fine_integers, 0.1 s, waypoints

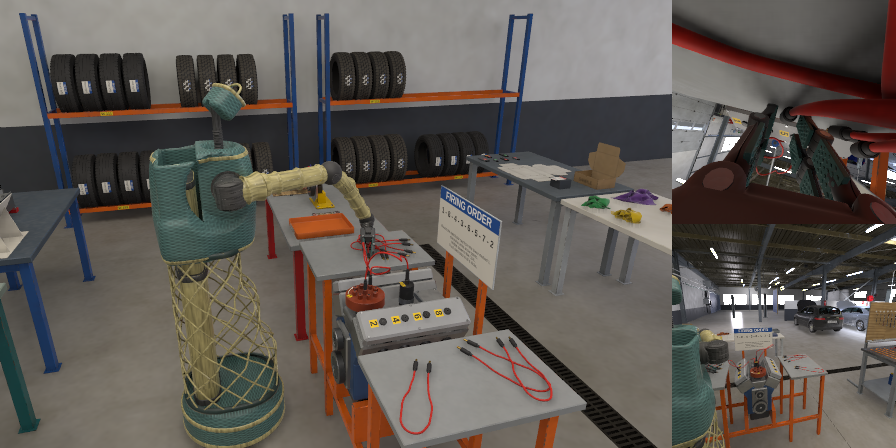R 771 -41 31, -24 -86 -46, 96 -27 0, 28. Base. Camera -28 -2282 1128, 25 90 -37, 96 -27 -1
77089,-4113,3062,17946,13593,-10938,2810,0,0,0

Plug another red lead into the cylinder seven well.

77124,-4133,2999,17948,13602,-10919,1814,4,0,-2
